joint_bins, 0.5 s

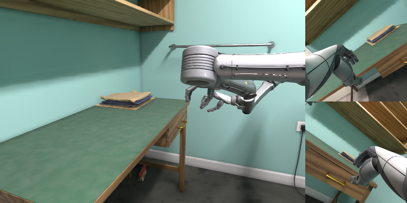R joints 34 77 -76 119 -51 -54 126, 600 -292 832, 74 10 -67, 66 9 74, 39, tips 14 23 134, 25 78 136, 6 78 135, -12 78 131. L joints 87 35 -94 132 24 -108 121, 576 -3 930, 43 4 -90, -90 -9 -44, 54, tips 13 -16 134, 25 -86 135, 7 -86 135, -11 -86 132. Torso joints 611. Base. Camera 294 898 1171, 48 -84 -25, -87 -49 -1

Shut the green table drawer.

done
